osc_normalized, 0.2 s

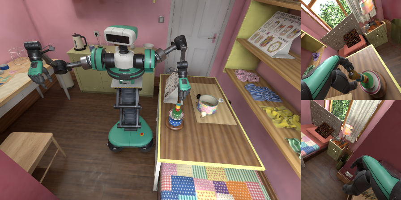R 416 -411 1209, 0 17 -99, 100 10 1, 39, tips 15 10 125, 15 83 126, 6 44 74, -10 40 66, -21 39 59. L 352 423 1074, -2 0 -100, -99 -13 2, 37, tips 14 -21 124, 24 -73 126, 6 -73 126, -10 -40 64, -22 -39 57. Base. Camera 1147 172 1705, -77 4 -64, 2 100 3

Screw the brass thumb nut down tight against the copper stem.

[0.000, 0.000, 0.000, 0.000, 0.000, 0.000, 0.19, 0.000, 0.000, 0.000, 0.000, 0.000, 0.000, 0.000, 0.000, 0.000, 0.000, 0.000, 0.000, 0.000, 0.000, 0.000, -0.002, -0.002, -0.003, 0.010, 0.004, 0.460, 0.25, 0.000, 0.000, 0.000, 0.000, 0.000, 0.000, 0.000, 0.000, 0.000, 0.001, -0.001, 0.010, -0.003, 0.001, 0.009, 0.000, 0.000, 0.000]
